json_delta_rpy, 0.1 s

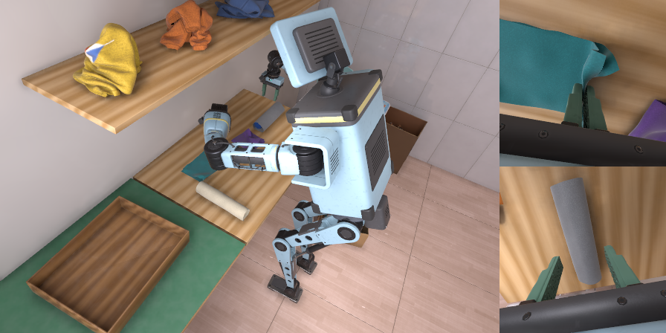R 491 -327 163, 0 0 -100, 100 1 0, 59. L 548 67 43, 0 3 -100, 0 -100 -3, 4. Base. Camera -139 1115 1149, 31 -65 -69, -85 -51 10

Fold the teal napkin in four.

{"left": {"position": {"x": -0.3, "y": 6.2, "z": 5.8}, "grip": 0.00}}
